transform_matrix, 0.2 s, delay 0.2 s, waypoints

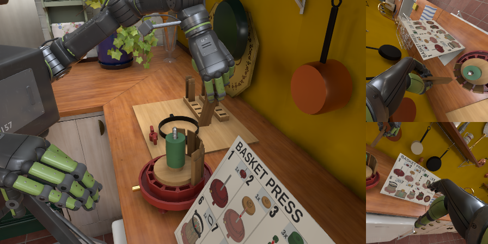R 478 -280 1222, 31 11 -94, 89 32 33, 96, tips 15 -12 123, 21 106 124, 4 106 125, -13 107 122, -28 104 102. L 609 98 1230, 13 35 -93, -59 78 21, 7, tips 15 -35 124, 24 -56 126, 6 -56 125, -10 -43 56, -22 -42 51. Base. Camera 730 -478 1502, -28 81 -51, 95 32 -1
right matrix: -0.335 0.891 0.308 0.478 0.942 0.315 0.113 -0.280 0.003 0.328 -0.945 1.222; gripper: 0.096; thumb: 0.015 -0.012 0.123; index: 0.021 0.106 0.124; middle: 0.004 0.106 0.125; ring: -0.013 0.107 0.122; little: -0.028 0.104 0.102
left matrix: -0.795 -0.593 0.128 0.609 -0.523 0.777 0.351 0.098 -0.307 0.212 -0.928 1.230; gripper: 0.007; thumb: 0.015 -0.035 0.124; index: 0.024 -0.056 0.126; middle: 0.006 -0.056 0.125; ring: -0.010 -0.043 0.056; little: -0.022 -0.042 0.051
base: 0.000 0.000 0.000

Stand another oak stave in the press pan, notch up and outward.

right matrix: -0.336 0.891 0.306 0.478 0.942 0.318 0.111 -0.280 0.002 0.325 -0.946 1.223
left matrix: -0.805 -0.585 0.098 0.605 -0.514 0.770 0.377 -0.003 -0.296 0.253 -0.921 1.198; gripper: 0.000; thumb: 0.018 -0.055 0.117; index: 0.021 -0.045 0.122; middle: 0.006 -0.047 0.121
base: 0.000 0.000 -0.001
